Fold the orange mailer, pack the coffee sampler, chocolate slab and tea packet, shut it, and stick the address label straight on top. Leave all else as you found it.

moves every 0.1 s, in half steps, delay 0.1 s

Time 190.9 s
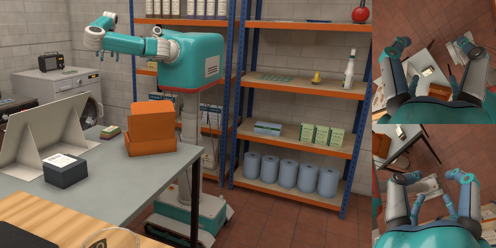C520 R425579803471574440510565575062t500463623i537500623m500538623r463500623e510552847 L382567701483598509523495597108t500561623i561500623m500440624r439500623e388534628

B517497521
B509498517
R504496499 B503498512
B501499509
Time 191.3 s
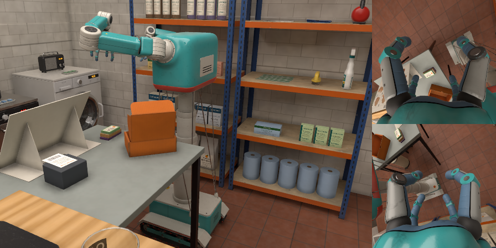C520 R416579803473574439507565576062t500463623i537500623m500538623r463500623e501552849 L377567700483598508519495598108t500561623i561500623m500440624r439500623e387534626

B501499513
B501500520
B501500528
B501501534
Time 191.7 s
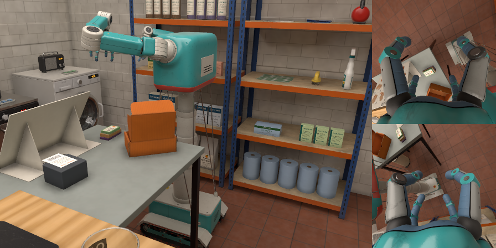C520 R413579801475574438504565576062t500463623i537500623m500538623r463500623e496552850 L378567696482598508516495599108t500561623i561500623m500440624r439500623e390535623

R502498498 B501503540
R500498498 L500498498 B502504546
B503505553
R498498498 B503507559
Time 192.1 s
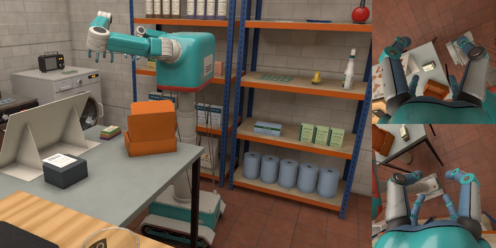C520 R402578789484574435494565576062t500463623i537500623m500538623r463500623e473552849 L381566681481598505503495600108t500561623i561500623m500440624r439500623e404535608

B503509563
B504511564
L500498498 B504513566
B504515569
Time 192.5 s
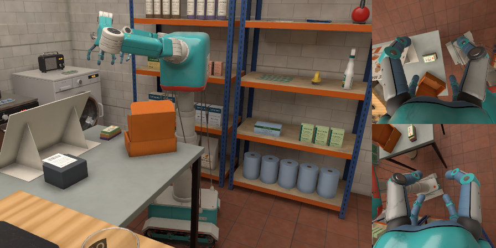C520 R386578770497574433479565573062t500463623i537500623m500538623r463500623e444552843 L387566660480598502482495598108t500561623i561500623m500440624r439500623e426535593

R500498500 B505518574
B506520577
B507523576
B508525574
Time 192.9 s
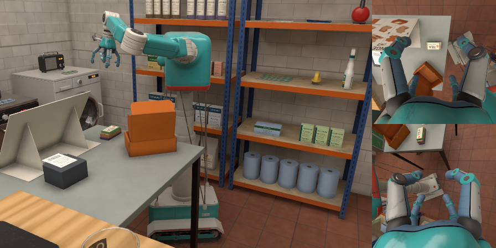C520 R374578748511574434464565567062t500463623i537500623m500538623r463500623e419552833 L399566640481598497462495593108t500561623i561500623m500440624r439500623e447535584

B508528571
B508531564
B507533562
R502498500 B506536560
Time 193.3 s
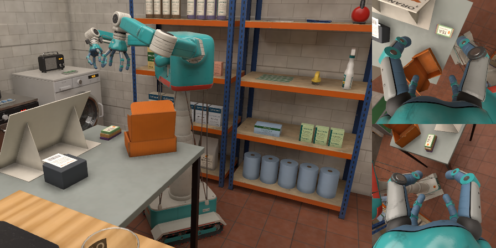C520 R365579715529574439448565555062t500463623i537500623m500538623r463500623e385552809 L417566618482598492439495579108t500561623i561500623m500440624r439500623e479535577

B506539557
B506541554
B505544551
B504546549
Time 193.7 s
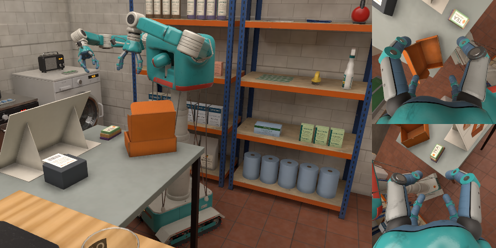C520 R364579683543574449435565540062t500463623i537500623m500538623r463500623e357552775 L439566602485598488421495561108t500561623i561500623m500440624r439500623e513535579

B504548543
B503551538
B502553533
B502555528
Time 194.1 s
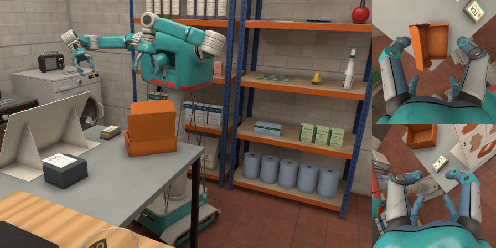C520 R367579661551574457430565528062t500463623i537500623m500538623r463500623e346552755 L455566595487598486412495547108t500561623i561500623m500440624r439500623e528535583

B501557521
B500559515
L500498500 B499560508
R501496504 B498561501
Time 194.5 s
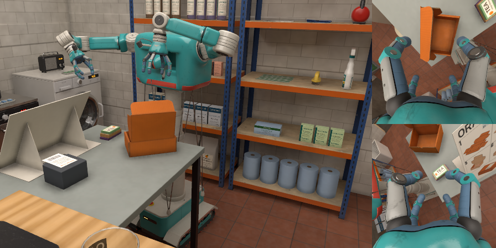C520 R372579644557574465426565518062t500463623i537500623m500538623r463500623e338552733 L468567590489598484406495534108t500561623i561500623m500440624r439500623e543535589

B497562497
B496562498
L502496502
hold
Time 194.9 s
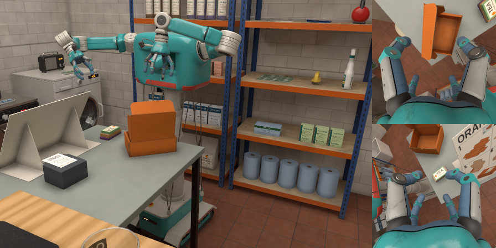C520 R372578643557574465426565517062t500463623i537500623m500538623r463500623e338552733 L469567590489598484406495533108t500561623i561500623m500440624r439500623e543535589

hold
hold
hold
hold
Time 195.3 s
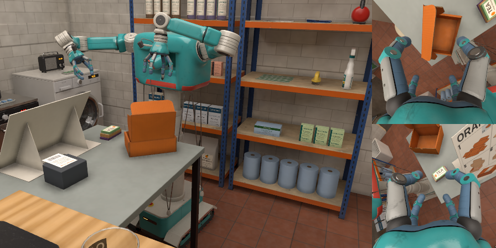C520 R372579644557574464426565518062t500463623i537500623m500538623r463500623e338552734 L468566590489598484406495534108t500561623i561500623m500440624r439500623e542535588

hold
hold
hold
L473530520500510498500 B500500500
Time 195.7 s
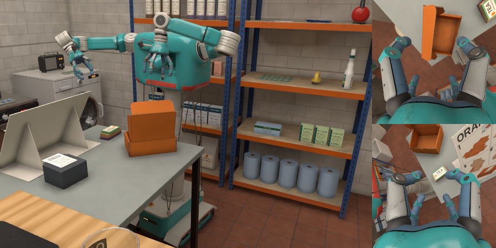C520 R372579643557574464426565518062t500463623i537500623m500538623r463500623e338552734 L468567589489598484406495534108t500561623i561500623m500440624r439500623e542535588

L444564536503520496500
L425580541503524494500
R503500494 L435576543503524496500
L444574548503524496500
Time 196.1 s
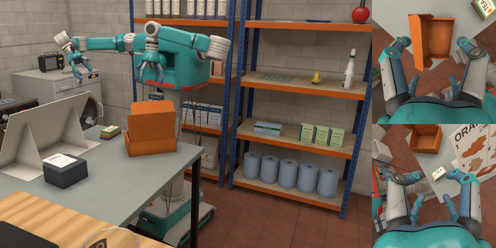C520 R370579643557574464427565518062t500463623i537500623m500538623r462500623e337552734 L456578594490599487411497545108t500561623i561500623m500440624r439500623e531540586

R505494505 L434574547503526496500
R495498503 L425576541503526494500
L427578540503524494500
R502498502 L433576543503524496500
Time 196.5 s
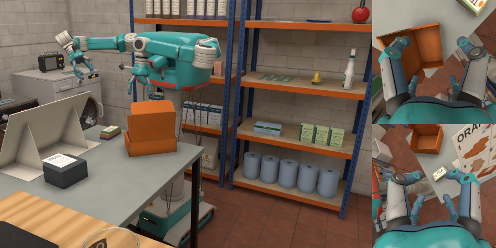C520 R372579643557574464426565518062t500463623i537500623m500538623r462500623e338552733 L443595605492599491420499560108t500561623i561500623m500440624r439500623e516550588

L435574545503526496500
L431574544503526496500
R500498502 L429576542505524497500
R500498502 L431576542505524497500
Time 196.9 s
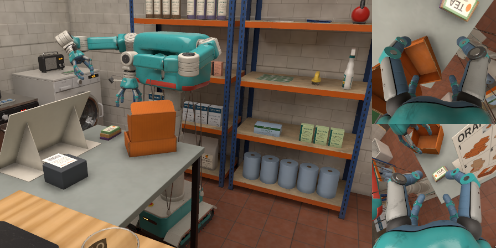C520 R372579643557574464426565518062t500463623i537500623m500538623r462500623e338552733 L429612614494600494433501574108t500561623i561500623m500440624r439500623e499559593

L433574544503524496500
L431574544503526496500
L431576542503526496500
L431576542503524496500
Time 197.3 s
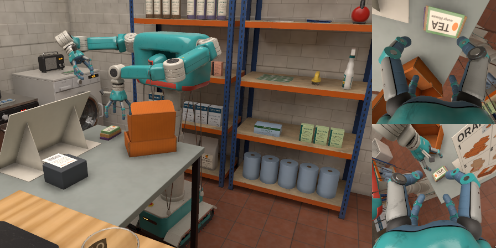C520 R372579644557574464426565518062t500463623i537500623m500538623r462500623e338552734 L412631624498600499450500587108t500561623i561500623m500440624r439500623e480569609

L437570539502522498500
L462542525500514500500
L489512508
hold
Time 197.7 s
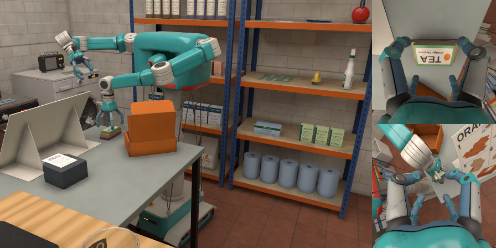C520 R371579644557574464426565518062t500463623i537500623m500538623r462500623e338552734 L401643631500600500462500592108t500561623i561500623m500440624r439500623e471573620

hold
hold
hold
L504520503t500496500i497500500m500502500r503500500
